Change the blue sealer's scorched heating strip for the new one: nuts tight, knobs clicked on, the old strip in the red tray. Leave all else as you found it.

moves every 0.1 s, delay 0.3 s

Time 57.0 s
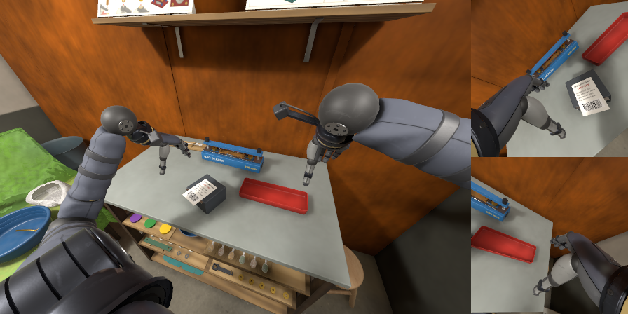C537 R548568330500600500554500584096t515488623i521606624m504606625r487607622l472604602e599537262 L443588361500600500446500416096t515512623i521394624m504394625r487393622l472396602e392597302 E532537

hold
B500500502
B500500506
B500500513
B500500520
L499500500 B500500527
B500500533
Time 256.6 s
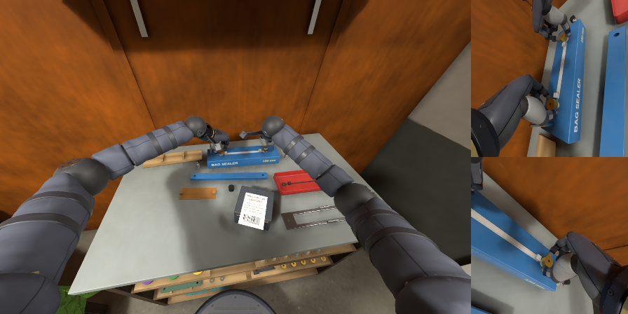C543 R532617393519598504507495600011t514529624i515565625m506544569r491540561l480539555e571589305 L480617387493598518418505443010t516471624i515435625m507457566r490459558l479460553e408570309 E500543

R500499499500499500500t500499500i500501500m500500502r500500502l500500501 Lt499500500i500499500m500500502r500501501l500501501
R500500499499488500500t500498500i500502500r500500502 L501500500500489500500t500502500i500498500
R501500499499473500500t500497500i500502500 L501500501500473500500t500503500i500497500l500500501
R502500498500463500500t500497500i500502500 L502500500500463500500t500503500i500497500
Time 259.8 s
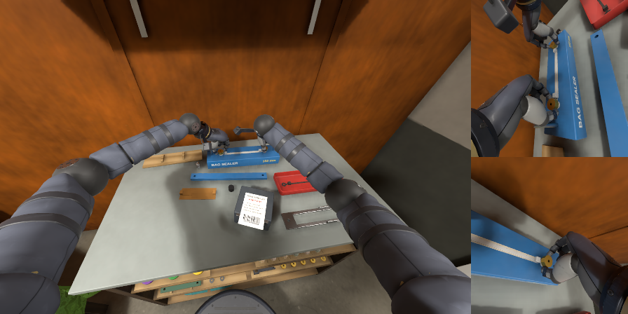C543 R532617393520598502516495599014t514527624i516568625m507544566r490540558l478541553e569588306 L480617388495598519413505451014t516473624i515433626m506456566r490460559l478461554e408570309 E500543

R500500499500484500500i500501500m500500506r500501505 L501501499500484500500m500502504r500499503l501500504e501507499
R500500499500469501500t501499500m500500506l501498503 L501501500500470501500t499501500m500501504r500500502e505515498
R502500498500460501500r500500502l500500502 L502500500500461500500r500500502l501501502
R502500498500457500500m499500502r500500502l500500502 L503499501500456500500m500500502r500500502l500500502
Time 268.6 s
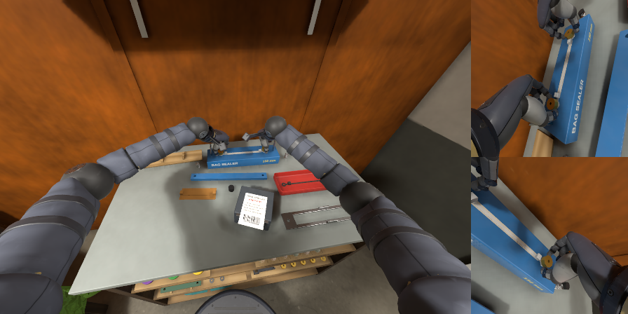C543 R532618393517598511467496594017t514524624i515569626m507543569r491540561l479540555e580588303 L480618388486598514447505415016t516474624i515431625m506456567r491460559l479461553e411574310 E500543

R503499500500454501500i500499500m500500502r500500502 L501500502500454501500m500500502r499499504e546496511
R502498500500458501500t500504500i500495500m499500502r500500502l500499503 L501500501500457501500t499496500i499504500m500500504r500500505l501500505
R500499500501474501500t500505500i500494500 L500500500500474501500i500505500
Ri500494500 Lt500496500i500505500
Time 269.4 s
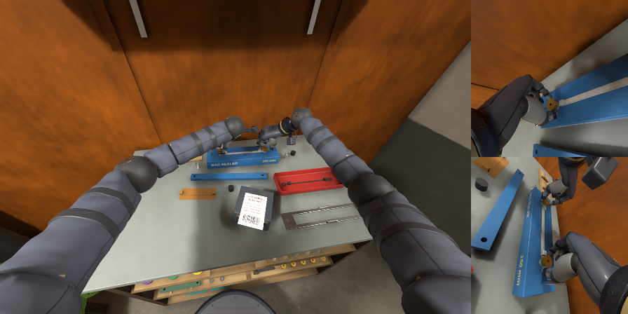C543 R532617393501598520405495531014t515526625i515566626m506543574r490540566l478539559e581582305 L480617388480598498535505407013t516473624i515433626m507457574r490460566l479461560e435574315 E500543

R499500499500544499500t502512497i502491497m500500497r500500497l501501497 L499499497500544500500m500500497r500500497l501500497
R498500500500546500500t503513497i502488497m500500497r500500497 L499500498500546500500m500500497r500500497e458498490
R498500501501546500500t503514496i502485495m500500497r500500497l501501498e487510500 L499500499500546500500m500500497l501500498
R498499501501547500500t503515496i502483495m500500497r500500497l500500498 L499500498499547499500t501484495m500500497r500500497l500500498
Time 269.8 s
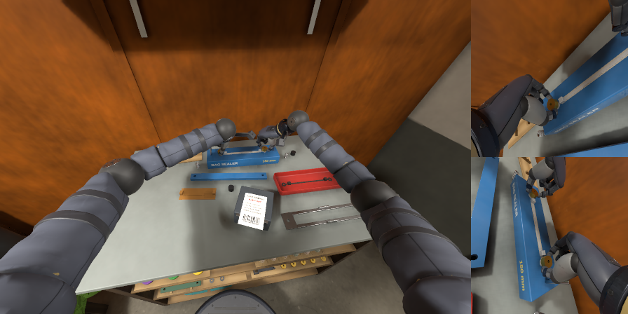C543 R532617393510598517427496568011t514528624i515565625m506543571r490540563l479539557e583587302 L480617388481598507493505400010t515470624i516434625m507456571r490460563l479461557e421575313 E500543

R498499501500545500500t503516495i502482494m500500497r500500497l500500498 L499500499499545499500e479495493
R499499501500542499500m500500497l500500498 L499500499500541499500m500500497r499499497l500500498
R499499501500533499500m500500497r500501497l500501498 L499499499501533499500
R499499500500518499500 L500499500500517499500m500500497l500499498
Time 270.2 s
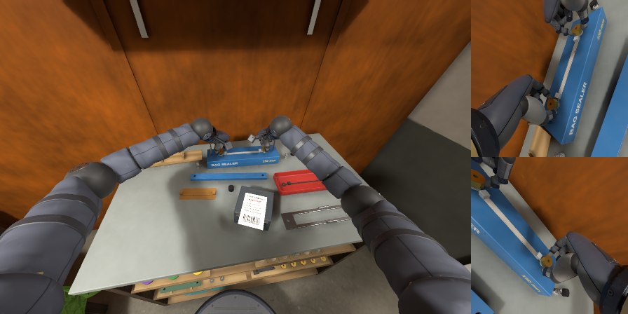C543 R532618393518598506493495600011t515529624i515565625m506544567r490540559l479540554e576590303 L480618387490598517426504433010t515471624i516435625m507456567r491460559l479461554e409573309 E500543

Rt502510498i502489497r500500499 L500499500500505500500t501490497i501510497m500500499l500500499
R500499499500500500500t500502500i500498500m500500501r500499501l500499501 Lt500498500i500502500m500500501r500500501l500500501
Rt500499500i500501500 Lt499501500i500499500m500500502
Rt500498500i500502500r500500501 Lt499502500i500497500
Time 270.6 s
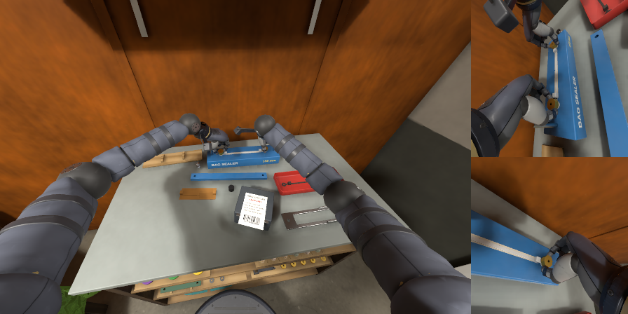C543 R532618393520598502517495598011t515529624i515565625m506544565r490541557l478541552e568589306 L480617388495598519413505451010t515471624i516435625m507456564r490459557l479460552e408573309 E500543

Rt500497500i500502500m500500501 L500500500t500502500i501497500
hold
Rt500499500 Li500499500
R500500500500494500500i500501500m500500502r500500502l501500502 L500500499500494500500
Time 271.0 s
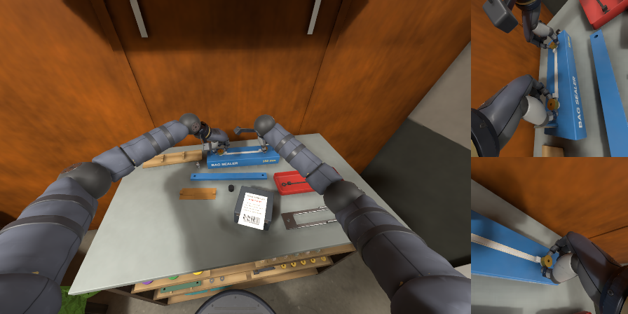C543 R532617393519598502516495599015t515526624i515568626m506544566r490540559l478540553e568589306 L480617388495598519413505451015t515474624i516432626m507456566r490459558l478460553e408573309 E500543

R500500500500480500500t500499500r500500504l501499502 L501500500500479500500
R501500499500468500500m500500502r500500504l501498503 L501500500500467500500
R502499498500459500500m500500502r500501503l500499503 L503500500500460500500t500501500m500500503r500500502l500500502
R502500498500454500500m500500502r500501503 L503500501500455500500m500500505r500500503l500500503
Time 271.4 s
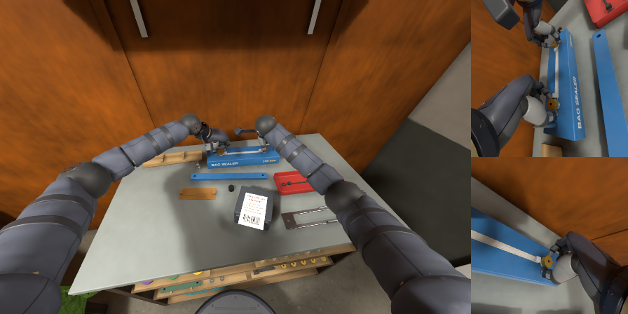C543 R532618393519598504503495600017t515525624i515570626m506543568r490540561l479539555e571590305 L480617388492598518421505439016t515474624i516431626m507456566r490459559l478460553e408572309 E500543

R502500498500453501500m500500502r500500502 L502500502500453500500t500502500i499499500m500500506r500500504l500500503
R502500499500454501500m500500502r499500502l500500501 L501500502500453500500m500500505r500500504l500500503
R502499500500455501500m500500502l500500501 L501500502500454500500t500501500
R502499500500455501500i500497499m500500504r500500501l500501502 L500500501500454500500t500499500i500501500m499500502r500500503l501501503
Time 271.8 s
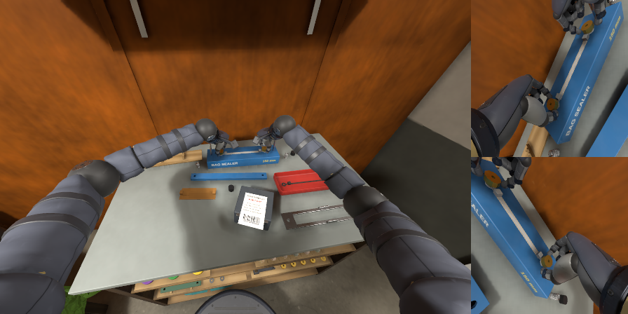C543 R532618393514598515442496582017t515524624i515570626m506543570r491541565l479538558e582589302 L480617388483598510472505404017t515475624i516431626m507457571r490460562l478460556e416573312 E500543

R500499500500466501500t500504500i500493499 L500500500500466501500t500495500i500506500
R499499500500484501500i500494500 L500500500499485501500t500495500
Rt500504500i500501500 Lt500495500i500506500
Rt501503499i501496499l501500499 Lt500497499i500504499
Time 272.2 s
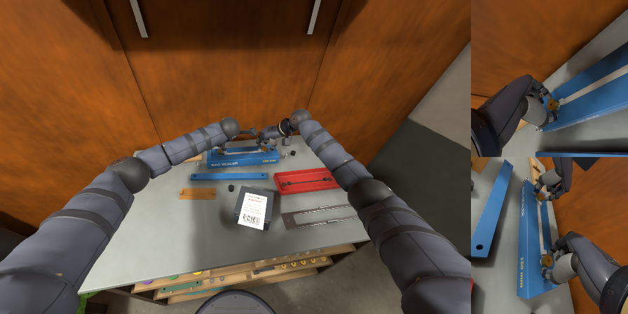C543 R532617393502598519406495534015t515525624i515568625m506543574r490540566l478539560e580584305 L480617388481598499533506406015t515475624i515432626m506457574r490460566l479461560e433574314 E500543

R499500500500512500500t501510498i502489497m500500498r500500497l501500498 L500500499500512500500t500490497i501510497m500500498r500500498l500499498e485498499
R499500500500530500500t502516495i503483495m500500497l501500497 L500500498500530500500t501484495i502517494m500500497r500500497l501500497
R499500500500542499500t501508498i501492498m500500497r500500497 L499500497500541500500t501483495i503518494m500500497r500500497l501500497
R498500500500545499500i500493498m500500497r500500497l500500497 L498500497500545500500m500500497r500500497l501500497
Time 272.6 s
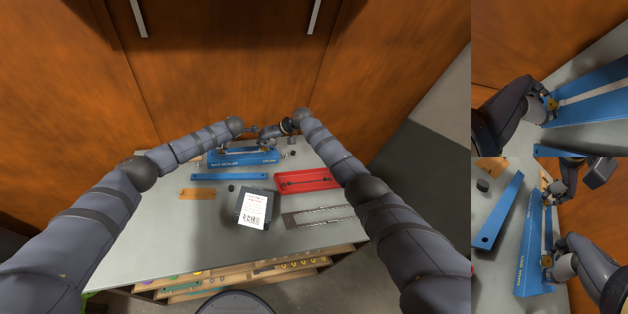C543 R532617393502598519407495537013t515527624i515566625m506543574r490540565l479539559e580584304 L480617388480598499529505405012t515473624i515434626m506457574r490460565l479461559e433573314 E500543

R498500500501546500500t502505499i500494498m500500497r500500497 L498500498500546500500m500500497r500500497e459497489
R499500501501547500500t503507499i501492498m500500497r500500497l500500498 L498500498500547500500m500500497r500500497l500500498
R499499502500546500500t502508498i501490498m500500497r500500497l501501498 L498500498500546499500m500500497r500500497l500500498e474494492
R499499502500542500500t502510498i501488497m500500497l501501498 L497499499500542499500
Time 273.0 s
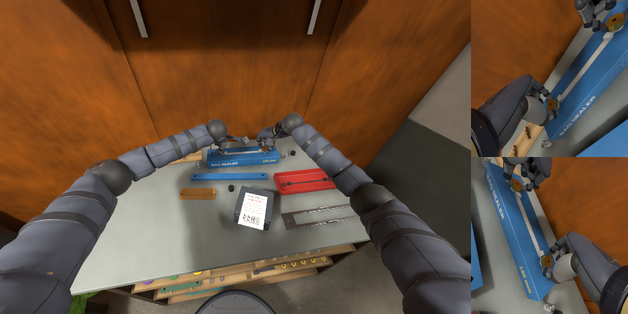C543 R532618393514598514448495585011t514528624i515566625m506543570r490540561l479539555e582588302 L480618388483598511466505406010t517471624i516435625m506456569r490460561l479461555e415573311 E500543

R500500501500538500500t502512497i501486496m500500497r500501498l500501498 L497499500500538499500m500500497r500499497l500499498
R500499500500525500500t503514496i502485495m500500497r499501498 L498499501500525499500
Rt502512497i502487496 Lt499486496i502514496m500500498
Rt501505499i501495499m500500501r500499500 Lt499494499i501506499m500500501r500500501
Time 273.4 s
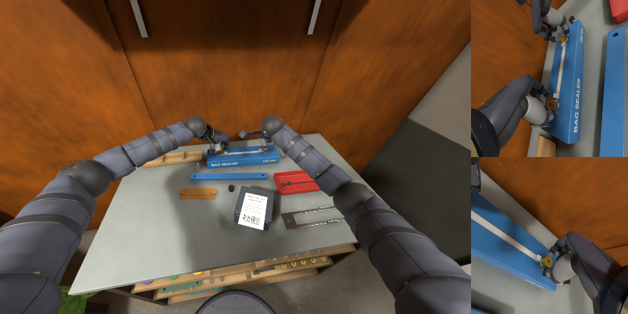C543 R532618393519598503508495600010t515529624i515565625m507543566r491540558l479540553e571589305 L480618387493598519418504444010t517471624i516435625m506456566r490460558l479460553e408572309 E500543

R501499499500498499500t500499500i500501500r501499501l501500501 L500500500500499500500t499500500i500499500r500501501l500501501
R500500499500487499500t500498500i500502500 L500500500500487500500t499502500i500498500
R500500499500472500500t500497500i500502500 L501500500500472500500t499502500i500497500
R501500498500462501500e532501490 L502500501500463500500t499502500
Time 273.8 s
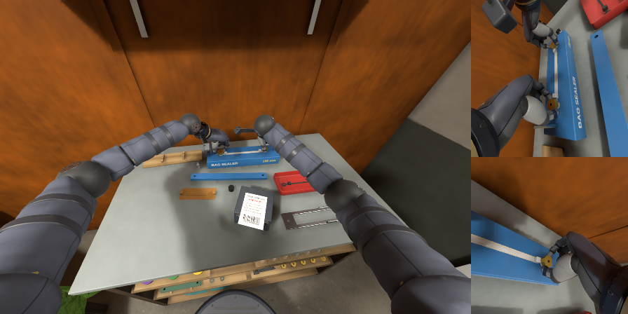C543 R532617393520598502515495599012t515528624i515566625m507543565r490540558l479541552e568589306 L480617388495598519414505450012t518473624i516435626m506457565r490459558l479460553e408572309 E500543

R502500498500457501500 L502500501500457500500
R502500499500454500500t500499500m500500502r500500501l500499501 L502499501500454500500m500500502r500500501l501500501
R501499499500453501500t500499500i500501500m500500505r499500503l500498502 L502500501500454500500t499501500i499499500m500500505r500500502l501500502
R502499500500454501500m500500506r499500503l500498503 L501500502500454500500m500500506r500499505l500500502
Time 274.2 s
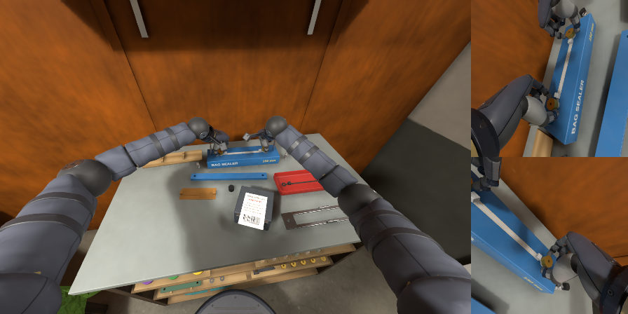C543 R532618393517598511465495594015t515526624i515568625m507543566r491540558l479541553e580589303 L480618388486598514449505414016t517475624i516432626m506456566r490460558l478461553e411571310 E500543

R503499500500455501500t500499500m500500505 L501500502500454500500t499501500m500500505r500500504l500500504
R501499500500459501500t500504500i500495500m500501504r500500505l500500504 L501500501500458501500t499495500i500506500m500500504r499500505l500500505
R500499500500475501500i500495500 L501500500500475501500i500506500
Ri500495500 Li500506500r500500502
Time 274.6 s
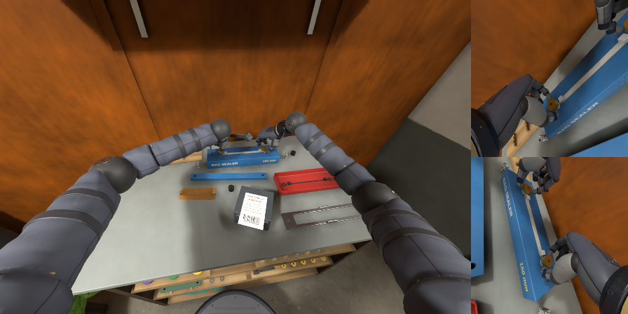C543 R532618393506598518414496551017t515525624i515570625m507543572r490540561l479539556e583585303 L480617388481598502515505401017t516476624i515430626m506457572r491460563l479461556e427573314 E500543

Rt500498501i500494500 Li500504499
R499500500500505500500t500498500 L499500499499505500500t501490498i501510497m500500498r500500498l500500498
R499501500500522500500t501503499i501495498 L500500499499522500500t501484495i502516494m500500497r500500497l501500497
R499501500500538499500t501511498i501490497m500500498r500501498l500501499e510518488 L500500498500538500500t502483494i503517494m500500497r500500497e458499493
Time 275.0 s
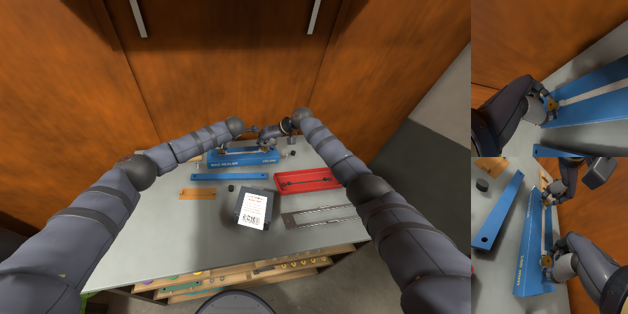C543 R532617393501598519405495531013t515527624i515566626m507544574r490540566l479539559e580583305 L480617388480598498536506407012t515473625i515434626m506457574r490460566l479461560e435572315 E500543

R499500499500545499500t502517496i503484495m500500497r500500497l501500497 L499500497500545500500t501482494i503518494m500500497r500500497l501499497
R499500500501546500500t502517495i503482494m500500497r500500497l501501497 L499500497500546500500t501483495m500500497r500500497
R499500501501547500500t503517495i503481494m500500497r500500497 L499500498500547499500m500500497r500500497l500500498
R499499501500547500500m500500497r500500497l500500498 L499499498500547499500t499483495m500500497r500500497l500500498e471495491
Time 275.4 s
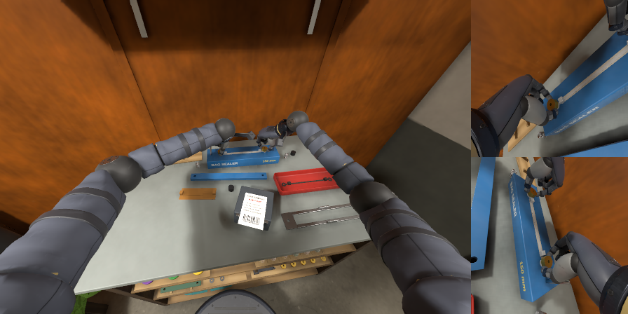C543 R532618393510598516429496570011t514528624i515564626m507544572r490540564l479539558e583588302 L480618388481598507490505401010t517471624i515436625m506457571r490460562l479460556e421572313 E500543

R499499501500544500500m500500497r500500497l500500498 L499499498500543499500
R499499501501540499500m500500497r500500497l500500498 L498499499500539499500m500500497r500499498l500499498
R500499501500531499500 L499499500500531499500e497498499
R500499500500516499500m500500497r500501498l500501498 L500499500500516499500m500500497r500499498l500499498
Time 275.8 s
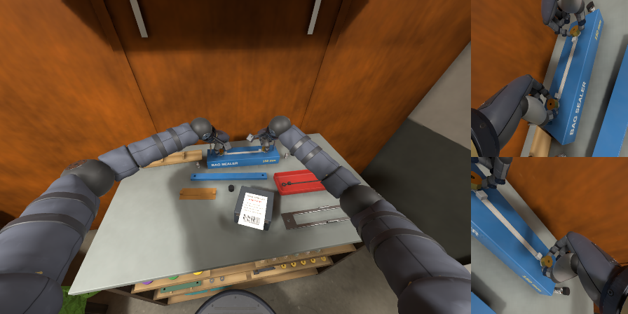C543 R532618393517598507488495599011t514529624i515564626m507544569r491540560l479540555e575590304 L480618387489598517430504429010t516471624i515435625m506457567r490460559l479460554e409571309 E500543

Rt501509498i501490497m500500499r500500499l500500499 Lt500491498i502510498m500500499r500500499l500500499
Rt500501500i500499500m500500501r500500501l500500501 L500499500500500500500t499499500i500501500m500500501r500500501l500501501
Rt500499500i500501500 Lt499501500i500498500m500500502
Rt500497500i500502500 L500500499t499502500i500497500r500500501
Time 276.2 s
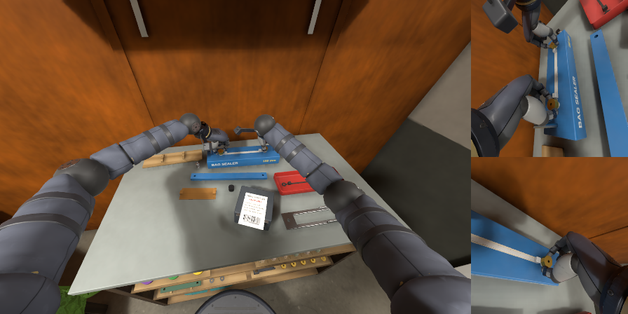C543 R532617393520598502516495599011t515529624i515564626m507544565r491540558l479540553e568589306 L480617387495598519413505451010t516471624i515436625m507457564r490459557l478459551e408570309 E500543

Rt500496500i500503500 Lt500503500i500497500
Ri500503500
Rt500499500i500503500m500500501 L500500500
Rm500500502r500500502l500500502 Lt500501500i500499500m500500502r500500501l500500501
R500500500500492500500i500500499m499501503r500500504l500500503 L500500500500492500500t499501500m500500505r500501504l501501504e501503500
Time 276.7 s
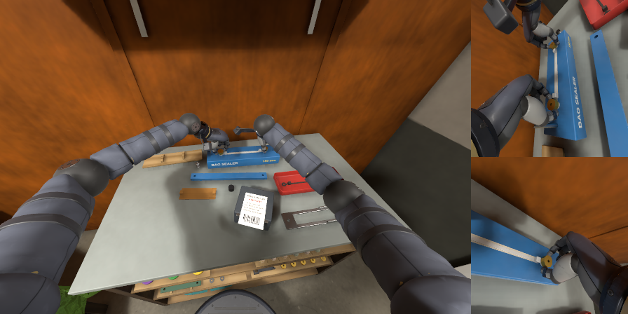C543 R532617393520598502516495599017t514525624i515568626m507544567r491540559l478540554e568589306 L480617387495598519413505451015t516475624i515432626m507457566r491459558l478460553e408570309 E500543

R500500499500477500500m499499505r500500504l500500503 L501501500500477500500m500500503e503512498
R502500498500465501500t501499500m500500502r499501503 L502500500500465500500m500500502r500501503l501500504e508516499
R502500497500458501500m500500502r499500502l500500502 L503499500500458500500m500500502r500500502l500500503
R502500498500454500500m500500502r500500502 L503499501500454501500r500500502
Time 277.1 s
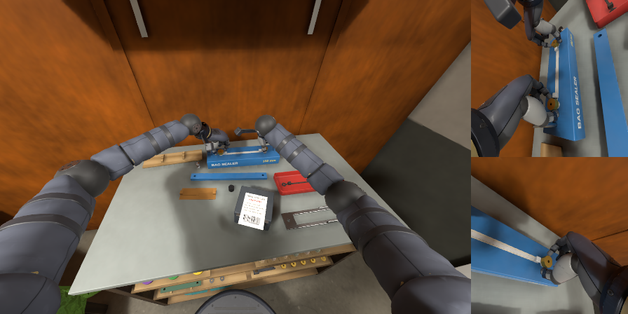C543 R532618393520598505501495600018t514524624i515570625m506544571r491540563l478540557e572590305 L480618387492598518422505438017t516476624i515430626m507457570r491460562l479461556e409573308 E500543

R501500499500453500500 L502499502500453501500m500500502
R501499500500454501500r500500501l501499501 L501499502501454500500m500500502r499500502
R502499500500454501500m500500501 L501499502501454500500m500500502e542494511
R502499500500455501500t500502500i500499500 L500500502500455501500t500497500i500504500m500499502r500499502
